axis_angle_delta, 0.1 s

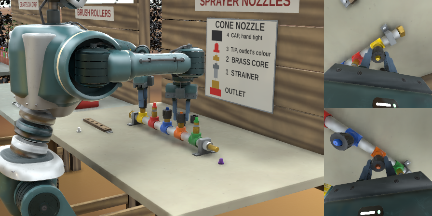R 510 45 99, 0 1 -100, 74 -67 0, 32. L 511 329 100, 0 0 -100, 73 69 0, 32. Base. Camera -441 -1351 499, 52 83 -21, 85 -53 0

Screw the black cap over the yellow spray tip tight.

right position: 0.0 0.0 0.0; rotation: 0.01 0.01 -1.00 0.8; gripper: 0.0
left position: 0.0 0.0 0.0; rotation: 0.01 0.00 -1.00 1.0; gripper: 0.0
base: 0.0 0.0 0.0
